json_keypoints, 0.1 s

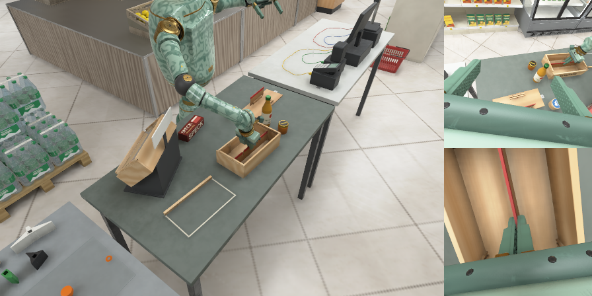R 523 -398 57, 10 27 -96, 94 -33 0, 2. L 432 175 485, 68 -53 -51, -63 -77 -3, 110. Base. Camera 805 -1423 1020, -29 68 -68, 93 37 -2
{"right": {"points": [511.0, -430.9, 171.6, 512.7, -394.7, 56.7, 533.2, -401.9, 56.8]}, "left": {"points": [350.3, 238.8, 546.0, 390.4, 124.4, 483.3, 472.7, 224.9, 487.3]}, "base": [0.0, 0.0, 0.000]}

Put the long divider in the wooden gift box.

{"right": {"points": [510.4, -431.3, 171.2, 506.4, -393.1, 56.2, 538.3, -404.3, 56.4]}, "left": {"points": [350.3, 238.8, 545.9, 390.4, 124.4, 483.3, 472.8, 224.9, 487.3]}, "base": [0.0, -0.1, 0.000]}
